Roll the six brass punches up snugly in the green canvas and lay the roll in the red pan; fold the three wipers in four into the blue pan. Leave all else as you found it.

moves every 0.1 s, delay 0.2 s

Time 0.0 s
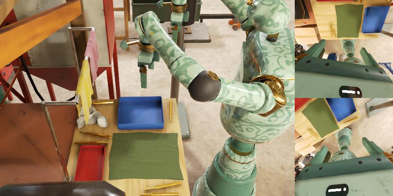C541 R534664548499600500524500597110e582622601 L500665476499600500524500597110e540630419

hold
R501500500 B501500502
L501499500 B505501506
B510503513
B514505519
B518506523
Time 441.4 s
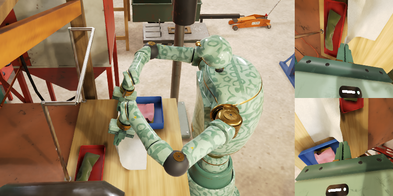C541 R461755523467594501406467500002e505711590 L461755468467594500594533499002e523714412

R486517500500500502500 L486517500500499503500
R489516500500500502500 L489516501
R493515500500500502500 L493515500501500502500
R496514500500500502500 L496513500
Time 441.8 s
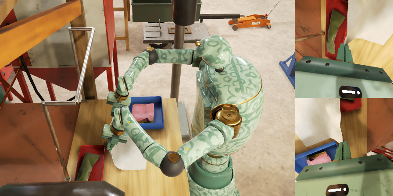C541 R454763523465594500406465500002e505718588 L454763468465593500593535500002e521719414

R500512500500500503500 L500512501500500503500
R504511500499500503500 L504511501500500504500
R509510501500500503500 L509510501500500503500
R512509501500500503500 L512509500500500503500
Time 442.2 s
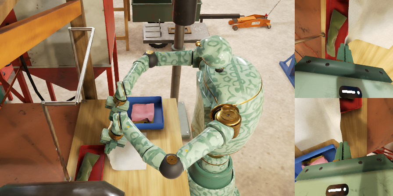C541 R452769523461592500408461501002e505722589 L452769468461592500592539500002e522723413

R514509501500499503500 L514510500500500503500
R514510501500499503500 L514511501500500503500
R514512500500500504500 L514512501500500504500
R515513500500500506500 L515513500500500506500
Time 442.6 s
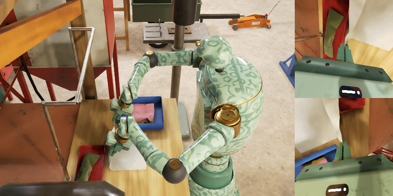C541 R458774523457590500410457500002e505724592 L457774469457590500590543500002e525725410

R517514500500500507500 L517514500500500507500
R518514501500500507500 L518514501500500507500
R518515501500500506500 L518515501500500507500
R517515500500500506500 L518515500500500507500
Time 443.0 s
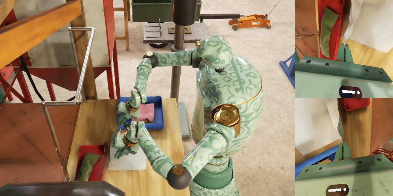C541 R464780523449586500414449500002e506728595 L464780469449586500586551500002e530730406

R516513500500500507500 L517514500500500506500
R516513500500500507500 L516513501500500506500
R515512501500500505500 L514512501500500505500
R514512501500500504500 L513511501500500504500
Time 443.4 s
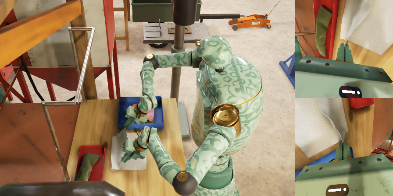C541 R472786523440580500420440500002e507732595 L471787469440580500580560500002e535735403

R512511501500500503500 L512510501500500503500
R512510500500500503500 L512511501499500503500
R511509500500500503500 L511510500499500503500
R510508501500500503500 L510508500500500503500
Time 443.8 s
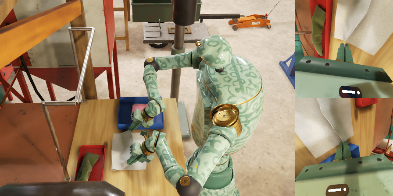C541 R477792523436577500423436500002e508736594 L477792469436577500577564500002e538738402

R506505500 L506505500
L502501500500500501500
hold
hold
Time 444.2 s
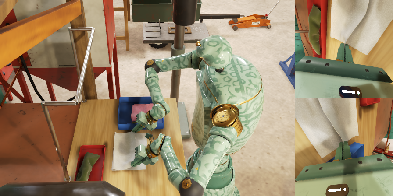C541 R480795523433575500425433500002e508739594 L480795469433574500574567500002e540740401

R507502502500500499500 L506503501500500499500
R514505503500500497500 L512505502500500497500
R515506503500500497500 L513505502500500497500
R513505502501500497500 L512505501500500497500
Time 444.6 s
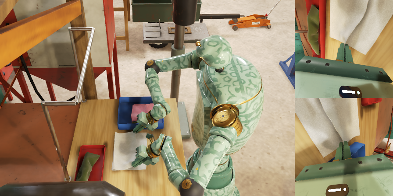C541 R484796524435576500424435500002e509739594 L483796469435576500576565500002e540741401

R512505502501500497500 L511505501500500497500
R511504502500500497500 L510504501500500497500
R510504502 L509504501500500497500
R509503502500500498500 L508504501500500498500
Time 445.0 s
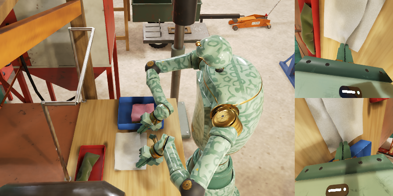C541 R489798525439579500421439500002e509741594 L488799470439579500579561500002e541741401

R508503501500500498500 L507503501500500498500e499498500
R507502501500501498500 L506502501500500498500
R504501501 L504501501
R501500500500500499500
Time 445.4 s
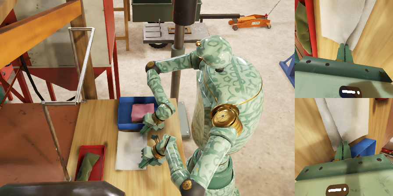C541 R492800525441581500419441500002e509742595 L490800470441581500581559500002e541741401

hold
hold
R501500501500500500510 L501500500500500500510
R501500500500500500506 L501500500500500500506
